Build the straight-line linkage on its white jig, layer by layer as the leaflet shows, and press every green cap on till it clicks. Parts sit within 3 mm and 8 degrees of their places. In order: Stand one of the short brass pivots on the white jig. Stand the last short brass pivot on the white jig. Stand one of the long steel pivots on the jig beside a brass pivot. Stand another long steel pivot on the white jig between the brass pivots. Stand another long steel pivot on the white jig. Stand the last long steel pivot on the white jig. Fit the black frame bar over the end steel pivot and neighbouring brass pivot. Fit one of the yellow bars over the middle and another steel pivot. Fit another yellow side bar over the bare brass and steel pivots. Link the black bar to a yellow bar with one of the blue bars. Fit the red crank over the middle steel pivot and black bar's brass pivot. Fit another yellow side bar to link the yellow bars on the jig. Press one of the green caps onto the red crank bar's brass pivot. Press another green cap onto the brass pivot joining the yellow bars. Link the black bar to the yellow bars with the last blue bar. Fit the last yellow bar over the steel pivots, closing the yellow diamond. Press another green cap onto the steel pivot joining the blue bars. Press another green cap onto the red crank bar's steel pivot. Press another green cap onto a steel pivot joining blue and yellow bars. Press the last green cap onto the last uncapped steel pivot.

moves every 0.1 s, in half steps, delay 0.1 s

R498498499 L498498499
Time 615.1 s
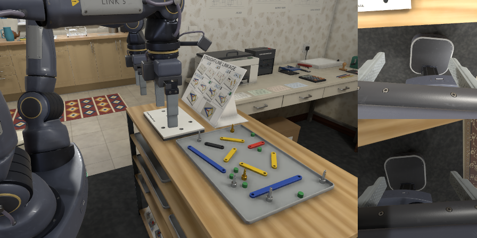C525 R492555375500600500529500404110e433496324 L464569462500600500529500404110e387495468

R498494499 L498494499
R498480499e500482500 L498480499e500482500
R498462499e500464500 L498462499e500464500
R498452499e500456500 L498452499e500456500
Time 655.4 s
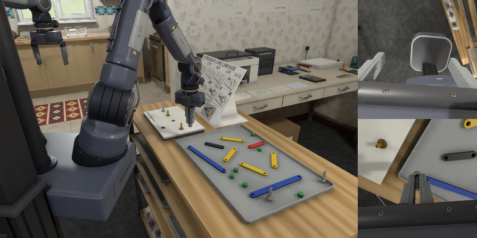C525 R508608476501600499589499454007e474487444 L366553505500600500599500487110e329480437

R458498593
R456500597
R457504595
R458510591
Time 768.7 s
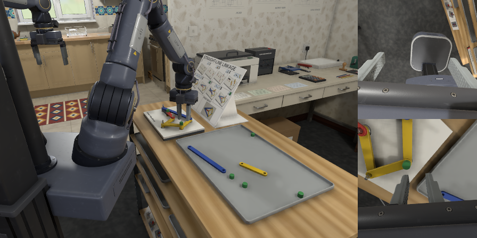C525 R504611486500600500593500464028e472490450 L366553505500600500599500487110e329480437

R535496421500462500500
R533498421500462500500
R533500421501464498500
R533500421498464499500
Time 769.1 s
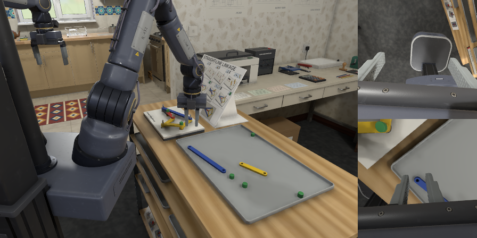C525 R513610467499600501600501495028e482486435 L366553505500600500599500487110e329480437

R533498421498464499500
R533498421500464500500
R534500419500462500500
R534508423500462500500
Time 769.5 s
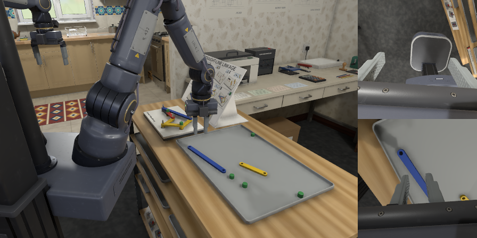C525 R519610451500600500598500519028e486485427 L366553505500600500599500487110e329480437

R531516424500464500500
R527530435500466500500
R521542446501466498500
R512542468499474497500
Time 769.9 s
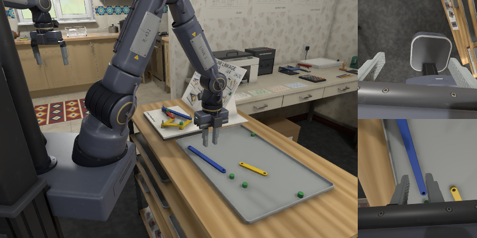C525 R527614436499600500589501545028e492487422 L366553505500600500599500487110e330480437

R504534484498484499500
R502520494500490500500
R501510498
R499504497
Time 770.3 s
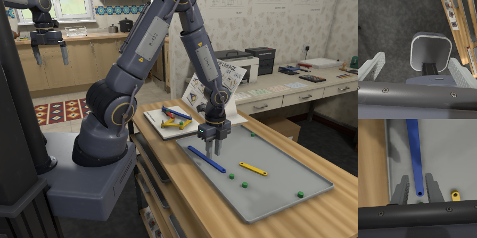C525 R529622432500600500582501557028e499491424 L366553505500600500599500487110e330480437

hold
hold
hold
R496508500
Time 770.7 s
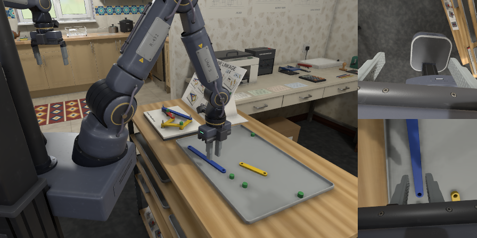C525 R529623432500600500582500558028e499492424 L366553505500600500599500487110e330480437

R495518502
R497526501
R498528499
R498524499
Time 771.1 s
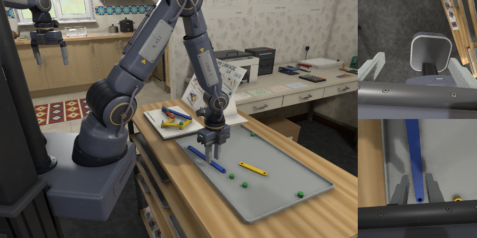C525 R528627432500600500582500558028e502494426 L366553505500600500599500487110e330480437

R499516497
hold
hold
R498498499
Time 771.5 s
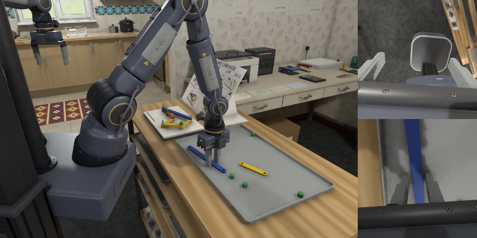C525 R528630432500600500582500558028e505497427 L366553505500600500599500487110e329480437

R498500499500500500472
hold
hold
hold
hold
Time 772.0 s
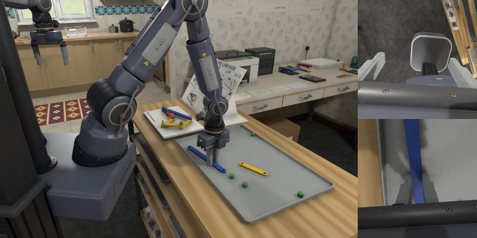C525 R528630432500600500582500558016e505497427 L366553505500600500599500487110e329480437

hold
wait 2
R499484497
R498466499
R492442510500506500500
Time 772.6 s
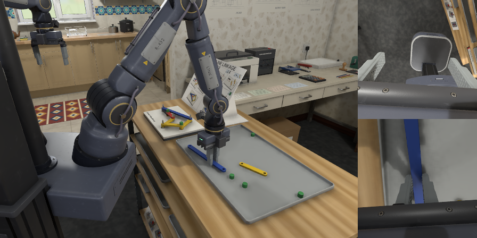C525 R528627432500600500582500558015e503495426 L366553505500600500599500487110e329480437

R482426523500512500500
R470430544500514500500
R460446566500516500500e444470502
R450468579500516500500
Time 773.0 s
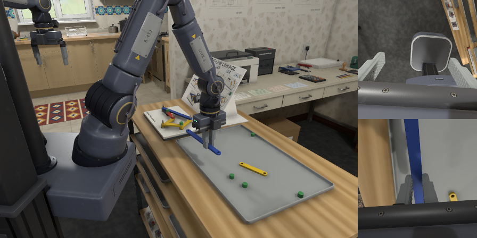C525 R524614440500600500586500550015e492487423 L366553504500600500599500487110e330480437

R445482588500516500500
R445492586500516500500
R445496588502516501500
R444500590502518501500
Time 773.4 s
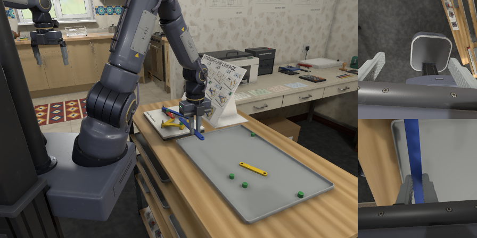C525 R512611459500600499592500539015e484485429 L366553505500600500599500487110e330480437

R445500586502516501500
R445498588502516501500
R445498588500516500500
R445498588500516500500
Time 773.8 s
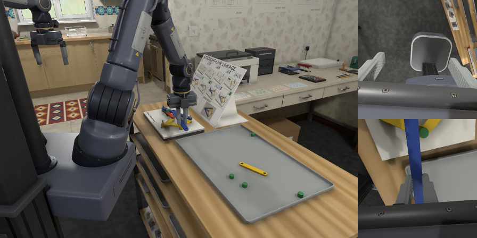C525 R498611481500600499597500526015e475487444 L366553505500600500599500487110e329480437

R445500586502516501500e455518555
R447500587502516501500
R447500587502516501500
R451502576502514501500
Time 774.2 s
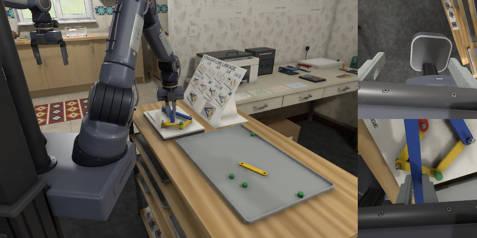C525 R487611498500600500599500515015e467490453 L366553505500600500599500487110e329480437

R460504564500512500500
R472506545500510500500
R480508529
R491508513502502501500
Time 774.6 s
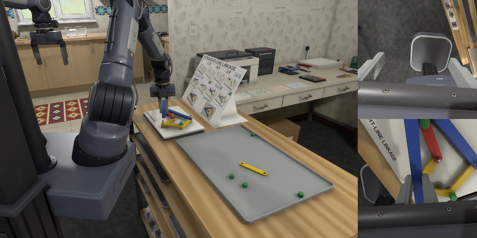C525 R479612510500600499600500506015e460495461 L366553505500600500599500487110e329480437

R499506502
R501504498
hold
hold
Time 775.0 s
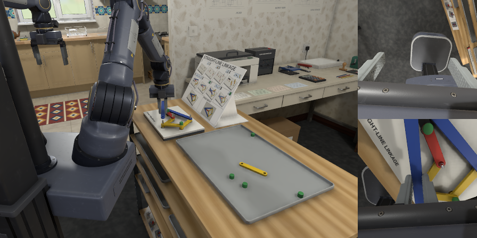C525 R478614511500600500600500506015e459497463 L366553505500600500599500487110e329480437

hold
R501504498
R498512499
R498520499
R501524498500502500500
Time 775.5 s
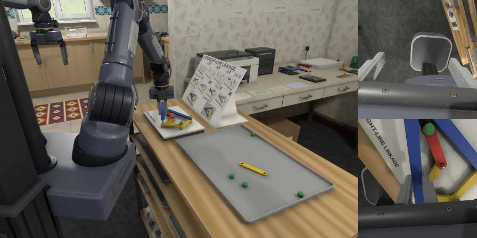C525 R478616512500600500600500506015e459498464 L366553505500600500599500487110e329480437

R501522498
R498516499
R499510497
R501502498
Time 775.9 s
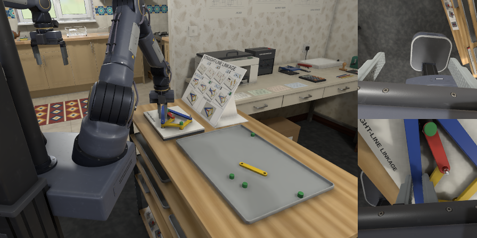C525 R478620512500600500600500505016e460500466 L366553505500600500599500487110e329480437

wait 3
R501500498500500500510
R501500498500500500508
hold
hold
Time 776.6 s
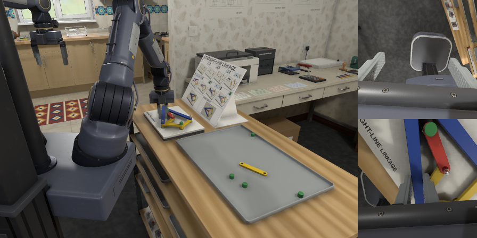C525 R478621512500600500600500505025e460500466 L366553505500600500599500487110e329480437

hold
R501484498
R501468496500498500504
R510458485500494500500
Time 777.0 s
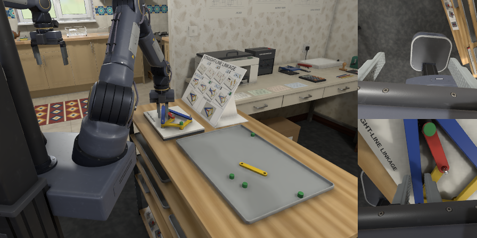C525 R479619512500600500600500505023e460500466 L366553505500600500599500487110e329480437

R525456469500490500500
R549466446500486500500
R564482428500484500500
R571492420500482500500e547480456
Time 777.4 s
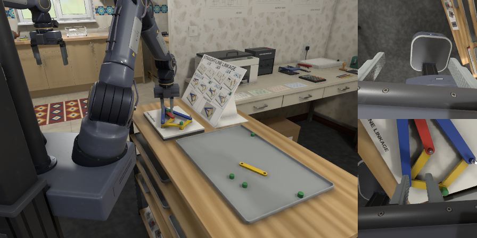C525 R486611503500600500599500514027e464493458 L366553505500600500599500487110e329480437

R574496419500480500500e546484458
R572498419500480500500
R572500419500482500500
R572500419500480500500
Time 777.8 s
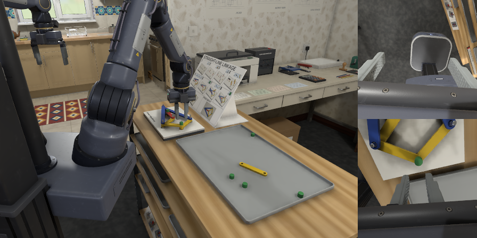C525 R505610484499600500595500530027e478489445 L366553505500600500599500487110e329480437

R571498420500480500500
R571498420498482499500
R573498417498482499500
R572498419501480498500
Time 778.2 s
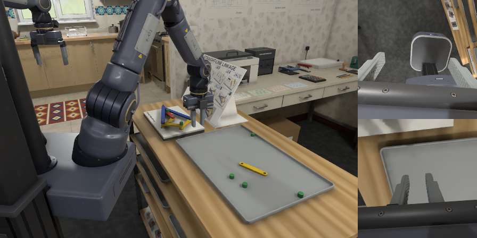C525 R519610469499600500591501542027e485488438 L366553505500600500599500487110e329480437

R571500420501480498500
R572500419500480500500
R572498419500480500500
R571498420500482500500
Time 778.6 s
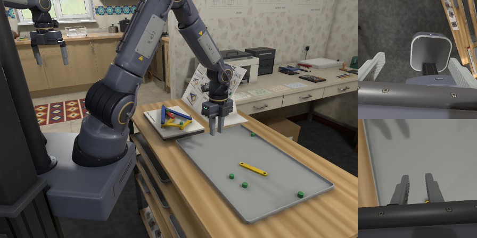C525 R537610449499600500582500557027e495490427 L366553505500600500599500487110e329480437

R571500420500482500500
R572504419499480497500
R569512422499480497500e538526491
R557530436500482500500e544534498
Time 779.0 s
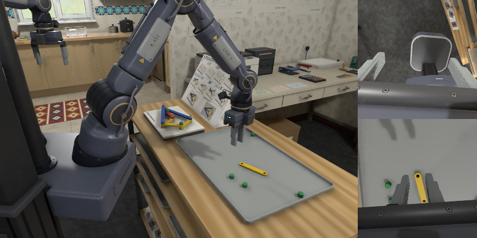C525 R551611434500600500575500567027e501493424 L366553504500600500599500487110e329480437

R544544446500484500500e548540499
R525542469501488498500
R509534487
R502520494500496500500
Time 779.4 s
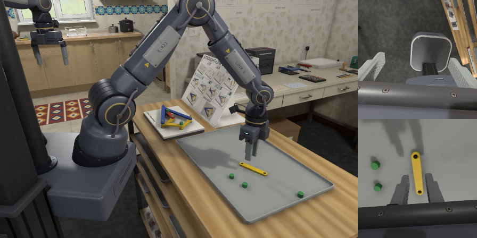C525 R560621425500600500567500574027e511501424 L366553505500600500599500487110e330480437

R498510499500498500500
hold
hold
R499498497
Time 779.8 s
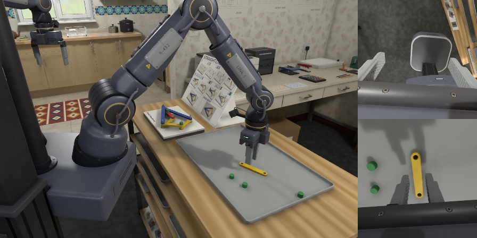C525 R560623425500600500566500575027e512502424 L366553505500600500599500487110e330480437

hold
R499500497
R496508499
R496516499
R496524499
R498528499
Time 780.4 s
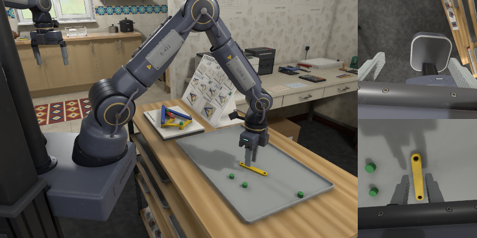C525 R560625425500600500566500575027e513504424 L366553505500600500599500487110e330480437

R498524499
R498516499
hold
hold
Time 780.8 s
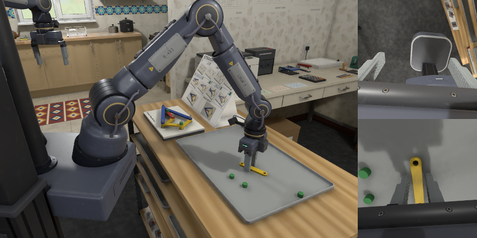C525 R560631425499600500566501575027e516507425 L366553505500600500599500487110e330480437

R499498497
R499498497500500500473
hold
R498498499
hold
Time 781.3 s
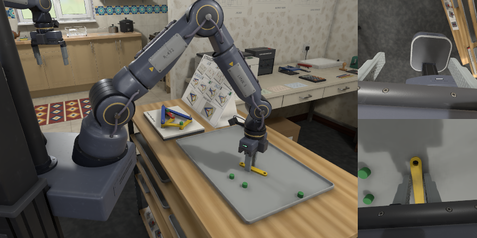C525 R560631425499600500566501575016e516507425 L366553505500600500599500487110e330480437

hold
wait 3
R499484497
R497466501501498498500
R489440511501494498500
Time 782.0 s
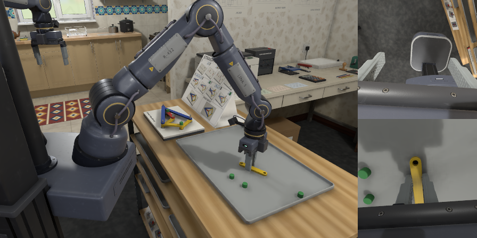C525 R560628425500600500566500575015e514505424 L366553505500600500599500487110e330480437

R480422524500490500500
R465428546499488502500
R451448567499486502500
R444468579500486500500
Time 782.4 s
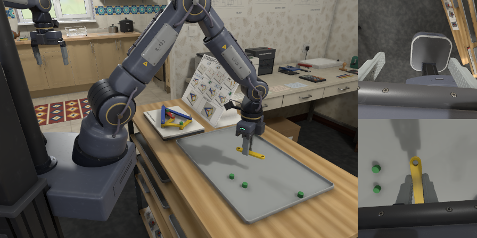C525 R554614433500600500560500580015e503495424 L366553504500600500599500487110e330480437

R439484586500486500500
R439494586500486500500
R438498588500486500500
R438498588502486501500e477496536
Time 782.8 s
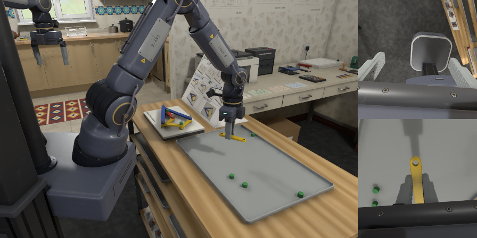C525 R541611452500600499551500586015e497492429 L366553505500600500599500487110e330480437

R439498586502486501500
R439498586500486500500
R438498588500486500500
R438500589501486503500
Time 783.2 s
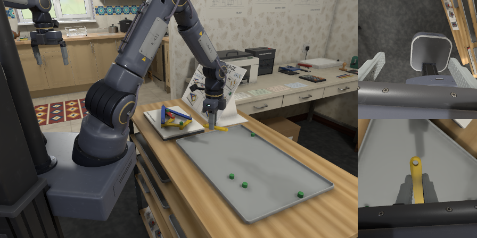C525 R530611468500600499543500590015e493491435 L366553505500600500599500487110e329480437

R439500586499486502500
R439498586500486500500
R439498586503486499500
R438498588502486501500
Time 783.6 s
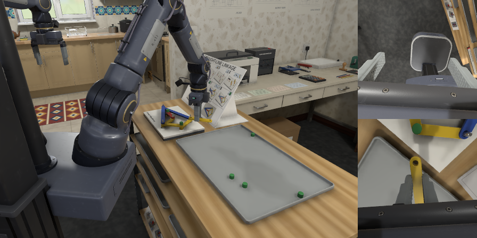C525 R514611490500600499532501595015e487494447 L366553505500600500599500487110e329480437

R440500588500486500500
R446502580500486500500
R450504569502488501500
R465506546502492501500
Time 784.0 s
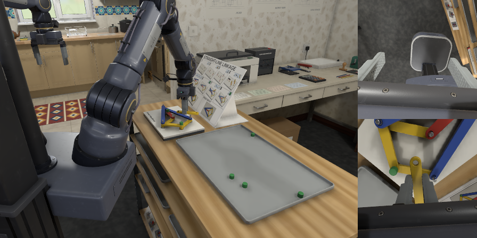C525 R503612507500600499523501597015e483498455 L366553505500600500599500487110e329480437

R478508530
R491508513500498500500
R496508505
hold
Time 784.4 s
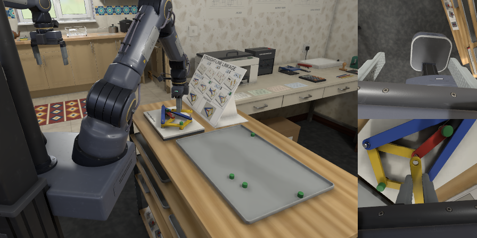C525 R497614514499600499519501598015e481501460 L366553505500600500599500487110e329480437

hold
hold
R501506498
R501512498
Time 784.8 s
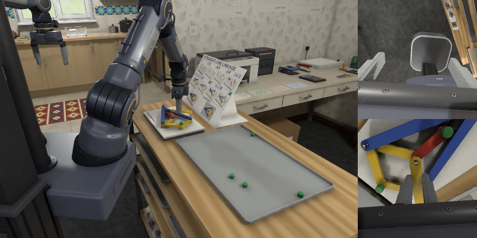C525 R497614515499600499519501598015e481501460 L366553505500600500599500487110e329480437

R501518498e495510513
R501522498
R501522498
R499518497
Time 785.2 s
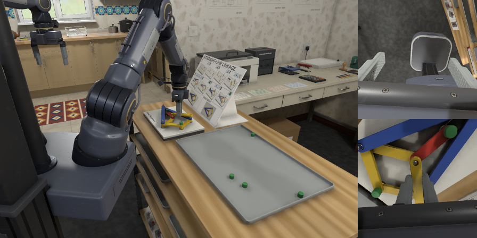C525 R498619515499600499519501598016e481503463 L366553505500600500599500487110e329480437

R501512498
hold
R501502498
hold
R501502498501500498510
R501502498501500498508
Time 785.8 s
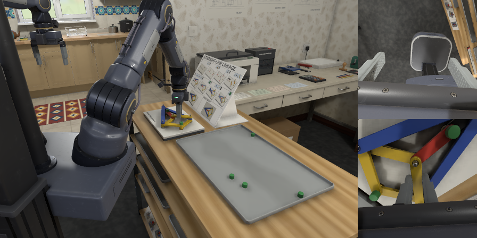C525 R498621514499600499519501598015e481505464 L366553505500600500599500487110e329480437

hold
hold
R500498500
R500486500
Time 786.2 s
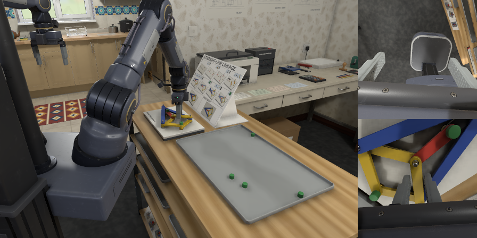C525 R498621514500600500519500598023e481504464 L366553505500600500599500487110e329480437

R501470496500502500505
R506456479500510500500
R514454458500516500500
R527464429500524500500
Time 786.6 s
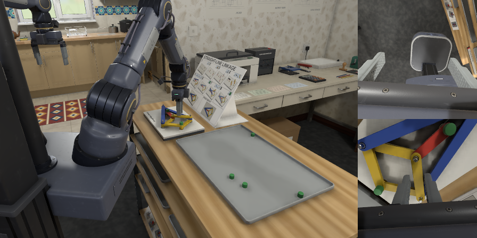C525 R498615513500600499522501598023e481501460 L366553505500600500599500487110e329480437

R538482407500530500500
R542492398500532500500
R542496398500532500500
R542498396500532500500
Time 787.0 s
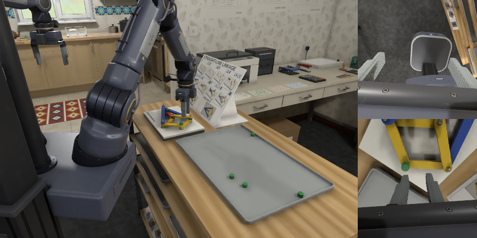C525 R507610492500600500544500590028e484492445 L366553504500600500599500487110e329480437

R542500398500532500500
R542500396500534500500
R543498394499534502500
R542498396498532499500
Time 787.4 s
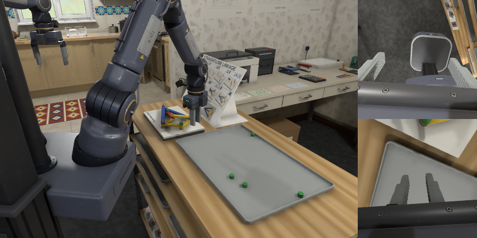C525 R516610473500600500563500578028e487489436 L366553505500600500599500487110e329480437

R542498396498532499500e506492462
R540498396500532500500e507494464
R540500396500532500500
R542500396498532499500
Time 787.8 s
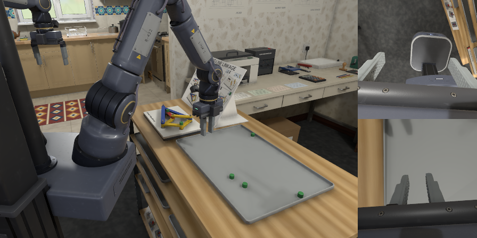C525 R526610450499600500580500560028e490486426 L366553505500600500599500487110e329480437

R543500394498534499500
R542502398500532500500
R541510400500532500500
R535528415500530500500
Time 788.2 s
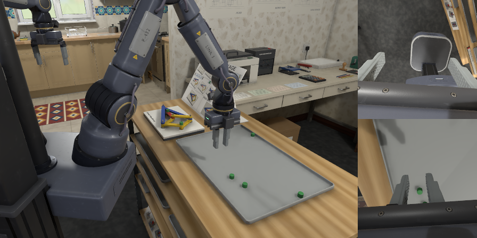C525 R535611428499600500592500538028e493487420 L366553505500600500599500487110e330480437

R526544433498526499500
R517544457499520497500
R505534482501512498500
R500522494500506500500
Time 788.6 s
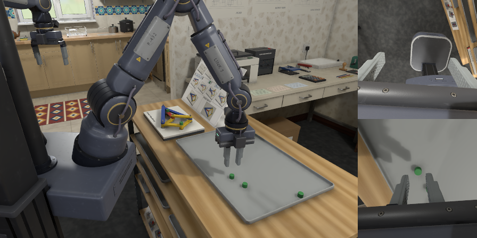C525 R542620413500600500598500518028e504494421 L366553505500600500599500487110e330480437

R499512497
R498504499
hold
hold
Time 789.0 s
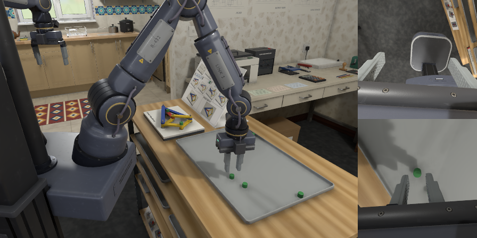C525 R542623413499600500599501516028e505495421 L366553505500600500599500487110e330480437

hold
R499508497
R499518497
R499524497
